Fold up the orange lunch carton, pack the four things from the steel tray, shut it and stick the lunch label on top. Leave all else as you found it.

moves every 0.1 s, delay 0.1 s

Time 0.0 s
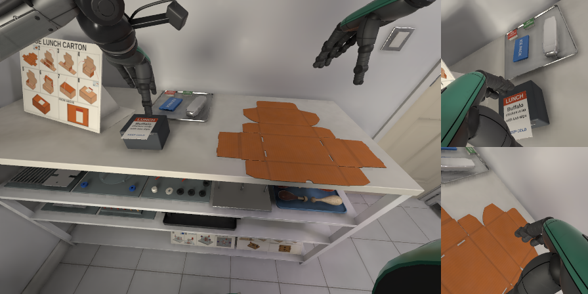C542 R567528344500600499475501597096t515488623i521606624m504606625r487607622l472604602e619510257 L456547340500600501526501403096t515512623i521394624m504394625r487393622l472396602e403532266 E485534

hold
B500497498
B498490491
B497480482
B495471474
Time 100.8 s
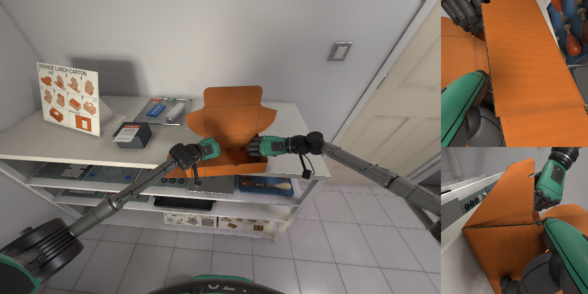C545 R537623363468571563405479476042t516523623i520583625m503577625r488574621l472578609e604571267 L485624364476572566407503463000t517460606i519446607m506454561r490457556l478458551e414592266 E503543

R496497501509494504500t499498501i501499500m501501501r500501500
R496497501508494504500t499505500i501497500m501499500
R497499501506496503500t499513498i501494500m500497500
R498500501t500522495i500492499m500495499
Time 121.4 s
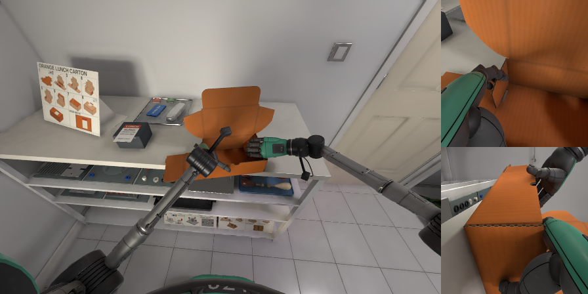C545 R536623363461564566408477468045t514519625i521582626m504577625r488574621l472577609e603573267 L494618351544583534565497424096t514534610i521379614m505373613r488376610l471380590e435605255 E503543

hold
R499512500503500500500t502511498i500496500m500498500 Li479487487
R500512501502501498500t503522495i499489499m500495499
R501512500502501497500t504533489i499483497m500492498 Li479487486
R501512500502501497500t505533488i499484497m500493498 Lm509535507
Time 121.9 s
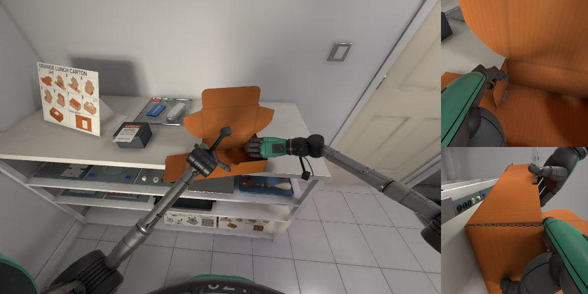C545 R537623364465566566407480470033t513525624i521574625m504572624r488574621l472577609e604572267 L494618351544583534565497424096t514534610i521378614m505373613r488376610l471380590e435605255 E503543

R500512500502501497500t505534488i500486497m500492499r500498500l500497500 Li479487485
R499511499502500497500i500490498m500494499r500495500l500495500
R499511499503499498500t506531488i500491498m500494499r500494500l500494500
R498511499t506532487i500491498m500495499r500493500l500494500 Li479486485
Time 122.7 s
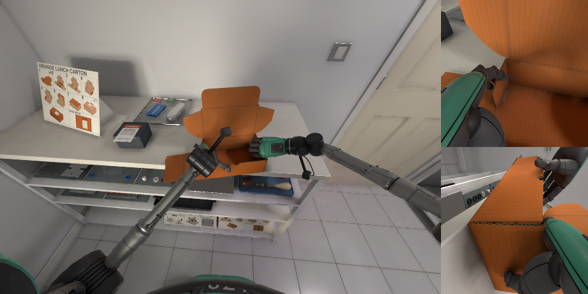C545 R538624364473569567404487474013t512532624i521562623m504560623r488564621l472567610e606570267 L494618351544583534566497425096t515534610i521378614m505373612r488376610l471380590e435605255 E503543

Lm509535507
Rt506529488 Li479485484
R497508499t503514496i500497499m500499500
R497504499t500499500i500501500m500501500 Li479485483m508535507
R497503499r500501500l500501500 L502506501497499497500
Rt500500499i500502500m500502500r500503500l500503500 L503507502497497497500e499499504
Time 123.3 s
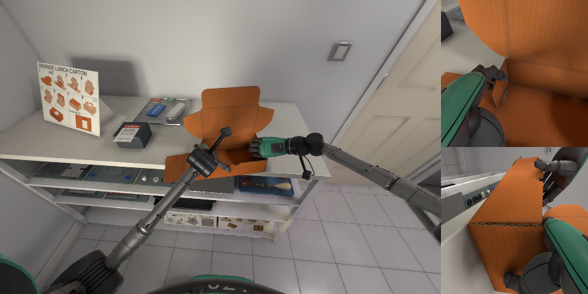C545 R538623363472569567405487473017t512529624i521563624m504560623r488564621l472566610e606570267 L494618351543583534566497425096t515534610i521379614m504373612r488376610l471380590e435605255 E503543

Rt500500499i500502500m500503500r500504500l500504500 L503507502497496497500i480484483e498497506
Rr500502500 L503506502497495497500e499497506
Ri500501500 Le500499503
L501506501i480483483
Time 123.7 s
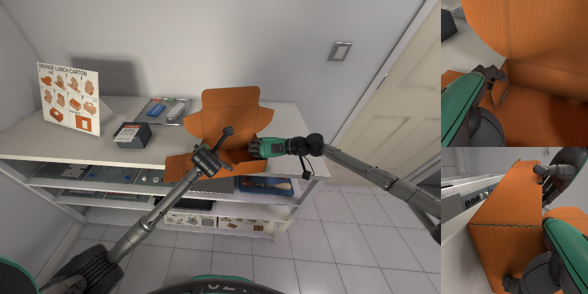C545 R537623363470568567405486472023t512527624i521566624m504563623r488567621l472570610e605570267 L495618351541583537570497428096t514534610i520379613m504373612r488376610l471380590e435604258 E503543

Rt500503499
Ri500499499
Ri500498499 Li480483482
R500505500501500500500t503500500i500504501m500502502r500499500l500497500 Li480482482
R501506500501501499500t503499501i500505502m500499502r500496500l500494500
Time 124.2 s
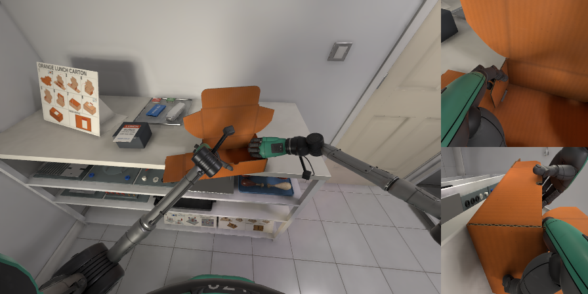C545 R537623363470568567405486472023t512527623i521567623m504564623r488567621l472570610e605570267 L495618351541583537570497428096t514534610i520379614m504373612r488376610l471380590e435604258 E503543

R501507500501502497500 Li481482482
R502508500500503496500m500501500l501498500 Li481482481
R502509500500503496500t501511497i500494499m500498499
R502510500501503496500t502524492i500488497m500495497
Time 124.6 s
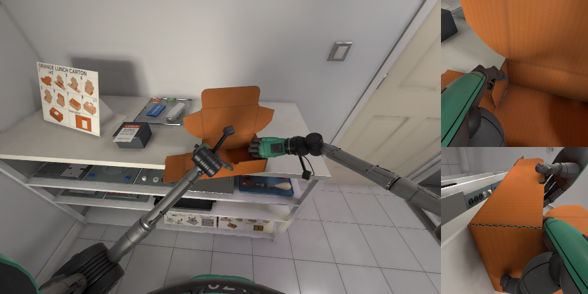C545 R538624363474569567404489475027t515526624i521572625m504565625r488564621l472565610e606569267 L495618351542583537569497428096t514534610i520378614m504373612r488376610l471380590e435604258 E503543

R502511500501503497500t504531487i499483495m501491496
R501510500501502498500t503525489i499488496 Li481481480
Rt504524490i499489497m501492498r500498500l500498500
Rm500492498l500497500
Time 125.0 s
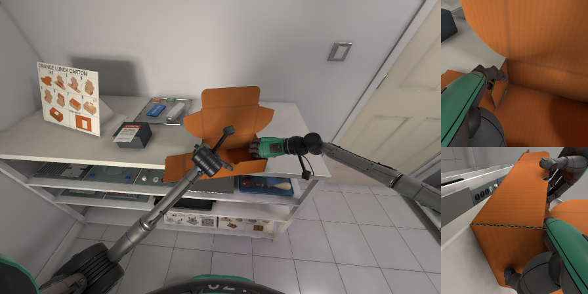C545 R539625363481572567402493480010t515537621i520563623m504562623r488563621l473565610e607567268 L495618351542583537569497428096t515534610i520378614m504373612r488376610l471380590e435604258 E503543

Rt504524490i500490497m500491498r500497500
Rt505525489i500489497m500491497r500497500l500497500 Lt500499500i482481480
Rt505526489m500490497 Li482481479
Rr500498500l500498500
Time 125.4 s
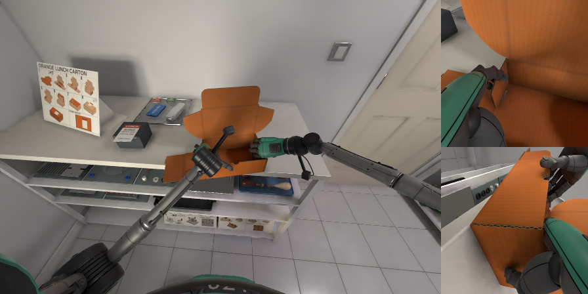C545 R539625363482572567402494480008t514537622i521561624m504560624r488560621l473562610e607567268 L495618351542583537569497428096t514534609i521378614m504372612r488376610l471380590e435604258 E503543

Rt505526488 Lt500499500i482480479
Rr500496499
R500509500t505523490i500492497m501493497
R500512500502499500500t504517493i500495498m501494497r500497499 Lt500499501
R500514500501500499500t504513495i500497499m500496498 Lm508536508
